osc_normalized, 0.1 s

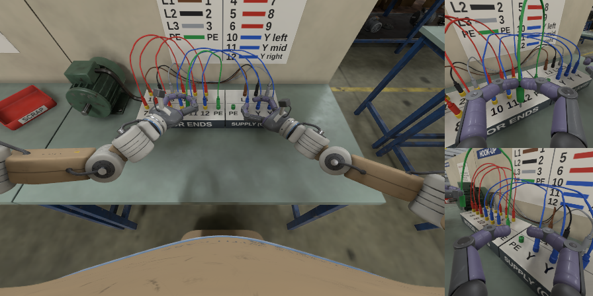R 541 -85 151, 75 66 -4, 66 -75 -1, 23, tips 0 -20 130, 0 19 130. L 532 112 180, 90 -41 -17, -41 -91 1, 1, tips 0 10 130, 0 -7 131. Base. Head 0 57. Camera 91 4 565, 54 0 -84, 0 -100 0

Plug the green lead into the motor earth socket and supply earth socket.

[-0.001, -0.004, 0.000, 0.000, 0.000, 0.000, 0.64, 0.000, 0.000, 0.000, 0.000, 0.000, 0.000, -0.002, -0.004, 0.001, 0.000, 0.000, 0.000, 1.00, 0.000, 0.000, 0.000, 0.000, 0.000, 0.000, -0.017, -0.155, -0.001, 0.000, 0.000]
